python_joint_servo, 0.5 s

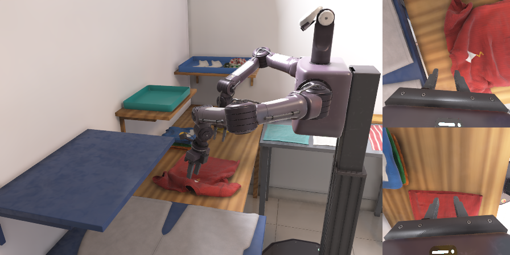R joints 99 40 -117 102 -63 -5 61, 500 -179 896, 14 1 -99, -99 1 -14, 36. L joints 92 46 -108 100 -66 -13 -59, 528 213 902, 24 1 -97, -35 -93 -10, 40. Torso joints 758. Base. Camera 161 1365 1624, 28 -88 -39, -96 -29 -3
right.servo_j([1.728, 0.697, -2.047, 1.781, -1.098, -0.081, 1.067])
right.gripper.move(0.036)
left.servo_j([1.612, 0.805, -1.885, 1.748, -1.152, -0.225, -1.026])
left.gripper.move(0.040)
torso.move(0.758)
base.move(0.000, 0.000, 0.000)

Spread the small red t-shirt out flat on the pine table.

right.servo_j([1.748, 0.704, -2.063, 1.826, -1.135, -0.029, 1.102])
left.servo_j([1.581, 0.808, -1.830, 1.751, -1.249, -0.160, -0.692])
